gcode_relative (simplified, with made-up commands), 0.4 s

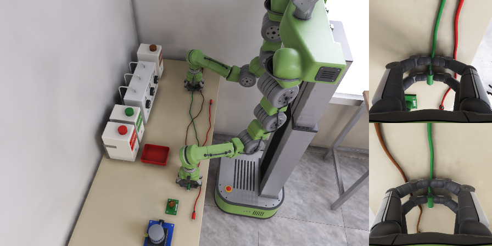R 447 -235 -1, 1 -3 -100, 100 8 0, 0, tips 18 -6 130, 18 7 131, -18 11 129, -18 -13 129. L 376 389 -3, 0 2 -100, -100 -4 0, 0, tips 19 7 129, 18 -6 129, -18 -12 128, -18 11 128. Base. Camera 292 981 1242, 11 -60 -79, -99 -17 -1

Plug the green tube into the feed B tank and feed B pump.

T1 G91 G1 X-0.4 Y1.1 Z5.4
T1 M100 (index) 0.0 -0.4 1.0
T2 G91 G1 X-0.3 Y-0.9 Z5.8
T2 M100 (thumb) 0.1 0.1 1.1
T2 M100 (index) 0.0 0.1 2.9
T2 M100 (middle) 0.0 0.0 2.3
T2 M100 (ring) 0.0 -0.1 2.1
